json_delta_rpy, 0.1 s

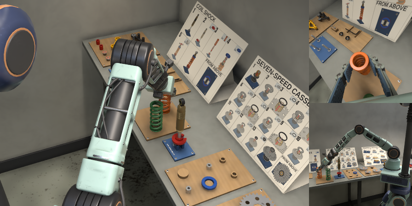R 782 113 99, 67 10 -74, 15 -99 0, 49. Base. Camera -369 -291 1053, 72 28 -64, 37 -93 1

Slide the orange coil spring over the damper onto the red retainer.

{"arm": {"position": {"x": 0.0, "y": 0.0, "z": 2.5}, "grip": 0.24}}
